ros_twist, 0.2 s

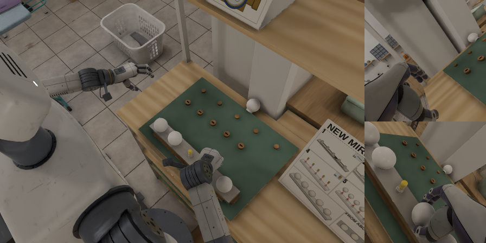R 372 -78 77, -1 0 -100, 91 42 0, 47, tips 16 15 124, 24 76 125, 6 77 125, -10 42 56, -22 42 51. L 437 353 136, 46 -11 -88, -86 20 -47, 71, tips 15 -4 124, 23 -90 125, 6 -90 125, -10 -40 66, -21 -39 60. Base. Camera 135 -373 1022, 27 45 -85, 74 -67 -12

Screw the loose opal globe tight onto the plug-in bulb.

right_twist: {linear: {x: 0.002, y: -0.001, z: 0.000}, angular: {x: 0.02, y: 0.01, z: -2.04}}
right_gripper: {position: 0.032}
right_thumb: {thumb_x: 0.000, thumb_y: 0.000, thumb_z: 0.000}
right_index: {index_x: 0.000, index_y: 0.000, index_z: 0.000}
right_middle: {middle_x: 0.000, middle_y: 0.000, middle_z: 0.000}
right_ring: {ring_x: 0.000, ring_y: 0.000, ring_z: 0.000}
right_little: {little_x: 0.000, little_y: 0.000, little_z: 0.000}
left_twist: {linear: {x: 0.000, y: 0.000, z: 0.000}, angular: {x: 0.00, y: 0.00, z: 0.00}}
left_gripper: {position: 0.071}
left_thumb: {thumb_x: 0.000, thumb_y: 0.000, thumb_z: 0.000}
left_index: {index_x: 0.000, index_y: 0.000, index_z: 0.000}
left_middle: {middle_x: 0.000, middle_y: 0.000, middle_z: 0.000}
left_ring: {ring_x: 0.000, ring_y: 0.000, ring_z: 0.000}
left_little: {little_x: 0.000, little_y: 0.000, little_z: 0.000}
cmd_vel: {linear: {x: 0.000, y: 0.000}, angular: {z: 0.00}}
